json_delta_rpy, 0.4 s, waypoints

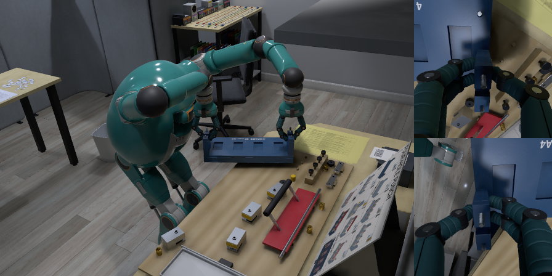R 318 -85 124, 0 0 -100, 90 44 0, 13, tips 0 -17 145, 12 13 147, -12 14 147. L 601 56 121, 0 0 -100, 90 44 0, 14, tips 0 16 145, 12 -15 146, -12 -15 146. Base. Camera 1028 -1084 852, -50 70 -52, 84 54 -7

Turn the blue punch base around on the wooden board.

{"right": {"position": {"x": 53.9, "y": -62.6, "z": 3.7}, "rotation": {"roll": -0.1, "pitch": 0.0, "yaw": 24.5}, "grip": 0.00, "thumb": {"thumb_x": 0.0, "thumb_y": 32.0, "thumb_z": -18.0}, "index": {"index_x": 0.0, "index_y": -24.7, "index_z": -12.9}, "middle": {"middle_x": 0.0, "middle_y": -24.8, "middle_z": -13.0}}, "left": {"position": {"x": -32.2, "y": 43.8, "z": 4.9}, "rotation": {"roll": 0.2, "pitch": 0.1, "yaw": 24.6}, "grip": 0.00, "thumb": {"thumb_x": 0.0, "thumb_y": -31.0, "thumb_z": -18.2}, "index": {"index_x": 0.0, "index_y": 25.8, "index_z": -13.0}, "middle": {"middle_x": 0.0, "middle_y": 23.8, "middle_z": -11.3}}, "base": {"forward": 0.0, "left": -0.1, "turn_left": 0.0}}
